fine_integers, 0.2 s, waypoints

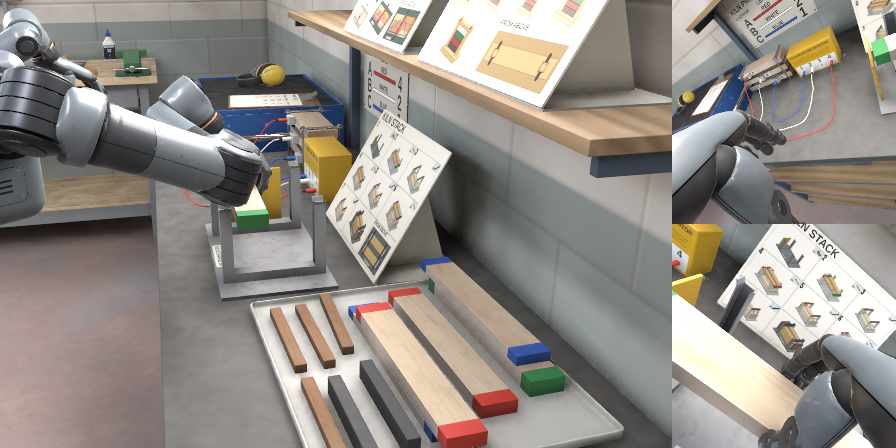R 592 -25 162, 0 2 -100, 84 -54 -1, 51, tips 17 13 124, 27 81 125, 6 81 125, -16 81 121. L 481 397 277, 0 0 -100, -100 0 0, 96, tips 17 13 122, 29 -106 123, 6 -107 125, -18 -107 121. Camera -331 -1139 625, 69 63 -36, 67 -74 0
59188,-2463,16215,-27427,-15039,-146,5146,1713,1274,12376,2662,8063,12482,560,8077,12469,-1561,8061,12081,48085,39673,27696,22209,-22211,-7,9600,1691,1272,12193,2906,-10602,12347,560,-10694,12458,-1799,-10700,12100

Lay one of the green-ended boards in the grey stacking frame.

59203,-2409,11792,-27440,-15085,-158,3703,2125,5493,11086,2471,5553,11976,560,6676,12165,-1572,7495,12015,48051,39740,27679,22215,-22204,-2,9600,1691,1272,12193,2906,-10602,12347,560,-10694,12458,-1799,-10700,12100
